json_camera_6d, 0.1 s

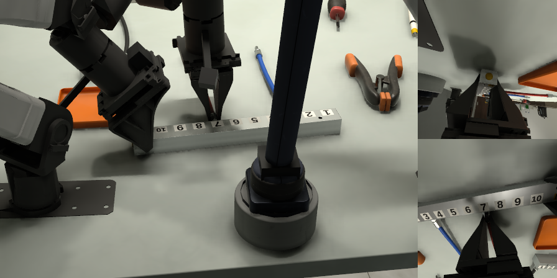R 7 -36 1017, 5 81 59, -98 14 -12, 10. L -92 -1 978, 62 57 54, -17 -57 81, 30. Camera 578, -1 -82 -58
{"right": {"position": [0.007, -0.036, 1.017], "rotation": [0.179, 0.571, -0.801, -0.983, 0.144, -0.118], "gripper": 0.010}, "left": {"position": [-0.092, -0.001, 0.978], "rotation": [-0.766, 0.591, 0.253, -0.171, -0.567, 0.806], "gripper": 0.030}}

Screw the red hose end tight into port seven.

{"right": {"position": [0.006, -0.036, 1.017], "rotation": [0.181, 0.571, -0.801, -0.960, 0.280, -0.017], "gripper": 0.000}, "left": {"position": [-0.092, -0.001, 0.978], "rotation": [-0.765, 0.592, 0.252, -0.172, -0.566, 0.806], "gripper": 0.020}}
